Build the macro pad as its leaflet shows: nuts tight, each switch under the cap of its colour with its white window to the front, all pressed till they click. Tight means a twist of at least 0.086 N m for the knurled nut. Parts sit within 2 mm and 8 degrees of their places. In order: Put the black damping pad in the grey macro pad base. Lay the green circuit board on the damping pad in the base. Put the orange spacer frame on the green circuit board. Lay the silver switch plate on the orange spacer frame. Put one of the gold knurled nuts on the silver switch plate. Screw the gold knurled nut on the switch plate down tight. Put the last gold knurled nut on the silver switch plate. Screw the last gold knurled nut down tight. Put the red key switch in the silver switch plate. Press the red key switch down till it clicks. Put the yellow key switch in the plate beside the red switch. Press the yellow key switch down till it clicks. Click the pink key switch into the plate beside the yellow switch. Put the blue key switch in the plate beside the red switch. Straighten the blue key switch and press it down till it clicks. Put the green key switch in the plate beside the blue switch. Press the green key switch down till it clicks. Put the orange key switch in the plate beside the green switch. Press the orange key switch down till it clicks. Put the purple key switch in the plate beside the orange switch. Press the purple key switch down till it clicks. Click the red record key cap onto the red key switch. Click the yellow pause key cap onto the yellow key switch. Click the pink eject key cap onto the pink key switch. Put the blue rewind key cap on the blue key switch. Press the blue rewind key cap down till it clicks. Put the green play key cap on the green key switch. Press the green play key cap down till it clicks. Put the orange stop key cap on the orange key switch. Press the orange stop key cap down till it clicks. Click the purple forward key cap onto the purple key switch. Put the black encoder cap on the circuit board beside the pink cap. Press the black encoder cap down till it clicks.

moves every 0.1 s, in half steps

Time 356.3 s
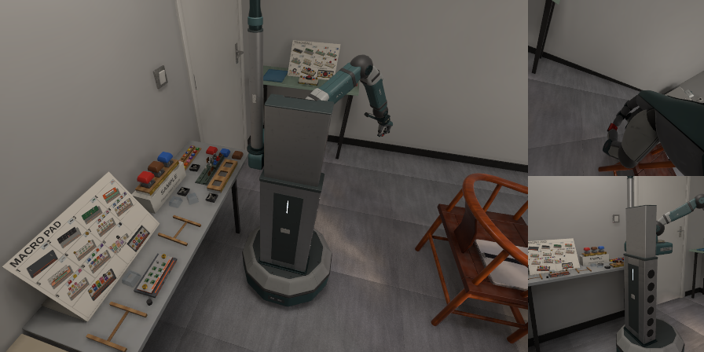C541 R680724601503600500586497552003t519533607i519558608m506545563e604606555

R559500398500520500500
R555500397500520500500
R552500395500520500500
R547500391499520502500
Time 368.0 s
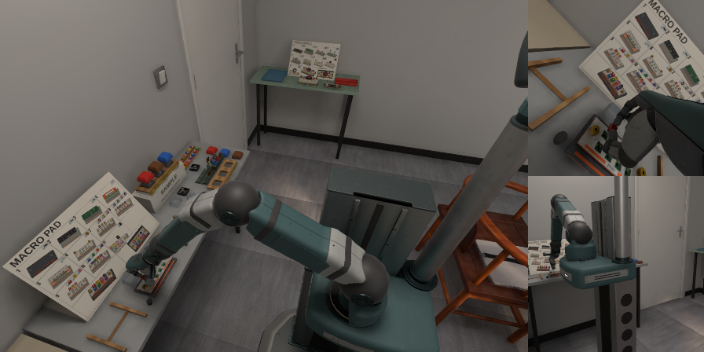C541 R396725376499600502403498524003t519533607i519558608m506545563e485609355

R498526506
R498522506
R499512504502500501500
hold
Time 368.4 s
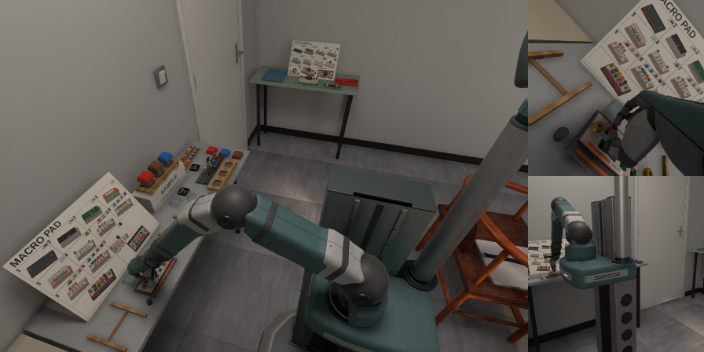C541 R395729377500600503403499524003t519533607i519558608m506545563e483613356

hold
hold
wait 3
R500506500
R502512501
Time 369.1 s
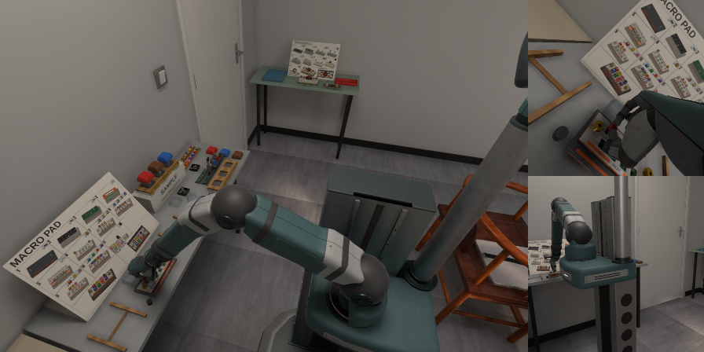C541 R395730377499600503403498524003t519533607i519558608m506545563e483613356

R502512501
R500508500
hold
hold
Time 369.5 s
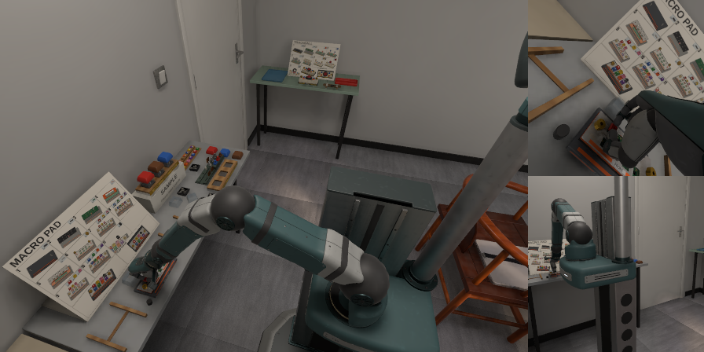C541 R395731377499600503403498524003t519533607i519558608m506545563e482614356

hold
Rt500505497i500496498
Rt500501500i500499500
Rt500498500i500502500
Rt500497500i500503500
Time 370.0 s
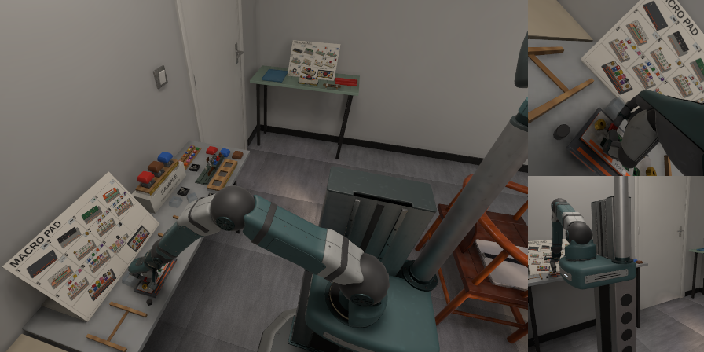C541 R395731377499600503403498524004t518533607i519558608m506545563e482614356

Rt500498500
Rt500501500i500502500m500499505
R506496499i499501500m500500506
R513486497500500503500m500500506
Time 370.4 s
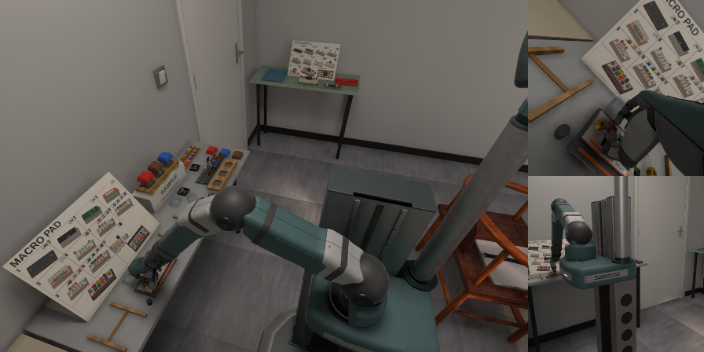C541 R396732377499600503403498524006t518531607i519561608m506544565e482614356

R515486497502500504500t499500499m500500506
R518496497502500504500m500499505
R515508497502500504500t499500500m500500502
R507510498m500500502
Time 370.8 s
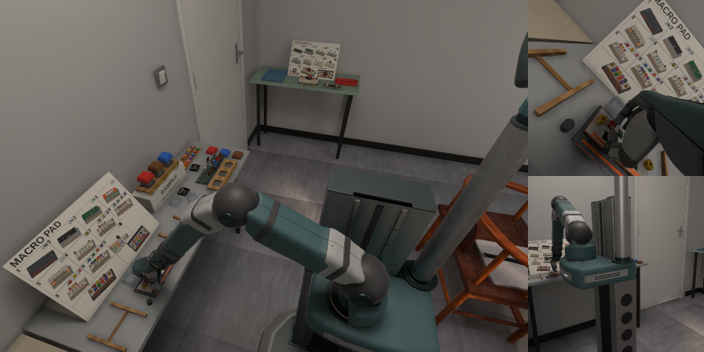C541 R399730377496600504403495523005t518532606i518562608m506543573e484611356

R503510500
hold
Ri500499500
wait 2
R503490500t500499500i500501501
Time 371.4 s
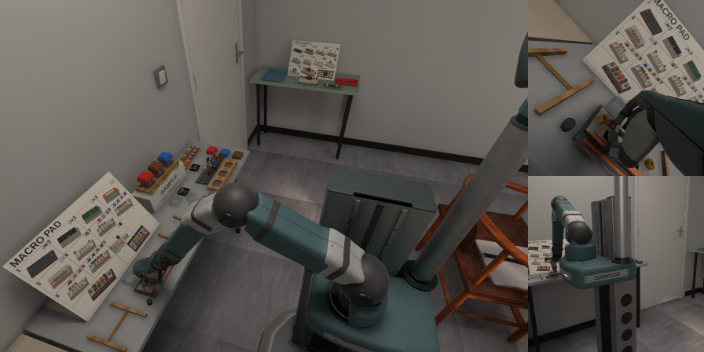C541 R399731377495600505403494523005t517532607i518562607m506543574e484611356

R506472499
R519456495
R540454489
R553458487
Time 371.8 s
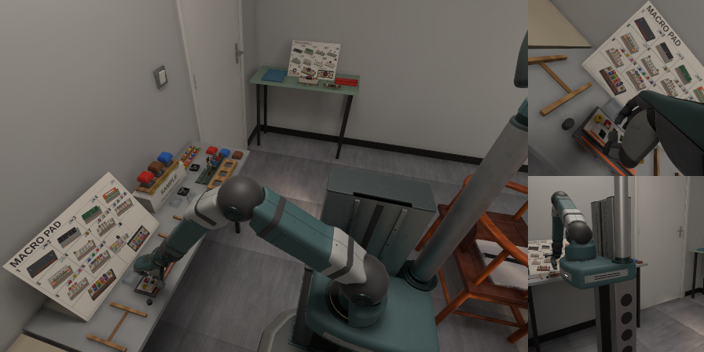C541 R403723376495600505403494523007t517531607i518563608m506544574e488604355

R557466485
R547474487
R535482490
R517490496
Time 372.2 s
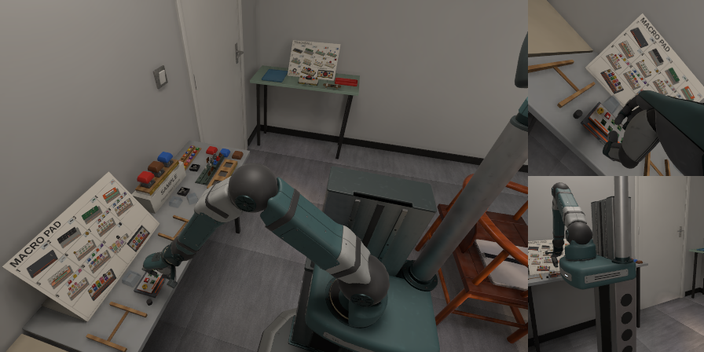C541 R413718373495600505403494524007t517531607i518563608m506544574e494595353

hold
R500500500
hold
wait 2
B500500504
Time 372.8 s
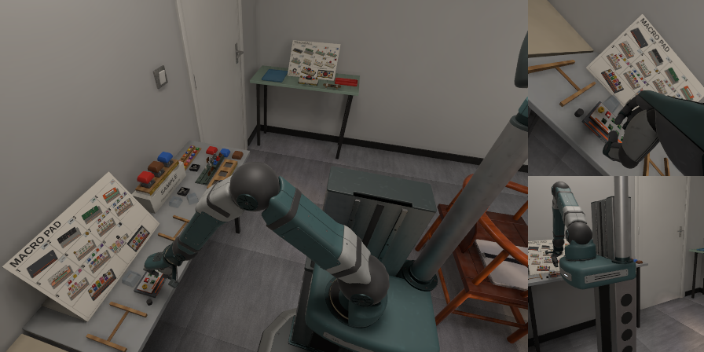C541 R414717373495600505403494524007t517531607i518563608m506544574e495595353

B500500517
B500500535
R500500497 B500500551
B500500562
